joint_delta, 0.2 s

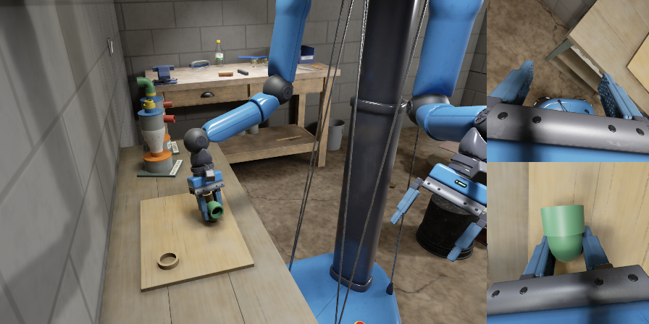R joints 12 4 75 19 -78 89, 456 -225 40, 8 30 -95, 97 -25 0, 40. L joints 35 -12 120 28 -89 153, 423 324 228, 52 -22 -83, -2 -97 25, 94. Torso joints 827. Base. Camera 980 416 615, -65 -62 -44, -68 73 -3

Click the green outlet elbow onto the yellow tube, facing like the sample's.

R523483562498460522489 L500499501500500500500 B500500500
